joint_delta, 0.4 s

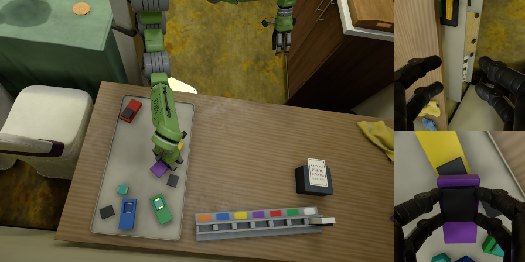R joints 55 -18 79 47 51 -137 13, 314 -540 82, -1 -1 -100, 96 -29 -1, 35, tips 18 -26 146, 18 25 146, -18 25 146, -18 -26 146. L joints -1 -26 88 58 58 -119 -20, 548 113 190, 37 -31 -88, -31 85 -43, 42, tips 19 29 147, 18 -29 147, -18 -28 147, -18 29 147. Torso joints 722. Base. Camera 440 -746 981, -7 38 -92, 90 42 10

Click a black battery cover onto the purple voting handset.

R363487558430470546800485t500507498i500490497m500489497r500512497 L501499501501501500500501t500500500i500500500m500500500r500500500 B500500500
